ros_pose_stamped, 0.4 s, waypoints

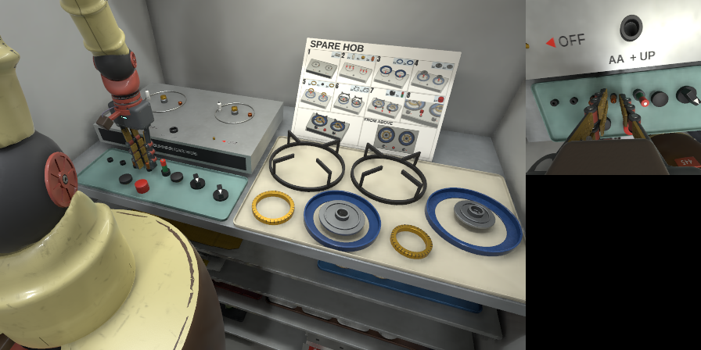R 470 174 848, -1 1 -100, -17 -98 0, 24. Base. Camera -120 -295 1381, 73 17 -66, 22 -98 -1
pose: {position: {x: 0.4699, y: 0.1741, z: 0.8481}, orientation: {x: -0.996, y: 0.087, z: 0.003, w: 0.003}}
gripper: {position: 0.0237}
base: {forward: 0.0000, left: 0.0000, turn_left: 0.000}

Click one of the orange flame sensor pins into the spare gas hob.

pose: {position: {x: 0.4680, y: 0.1736, z: 0.8461}, orientation: {x: -0.996, y: 0.087, z: 0.003, w: 0.000}}
gripper: {position: 0.0000}
base: {forward: 0.0004, left: 0.0001, turn_left: 0.000}
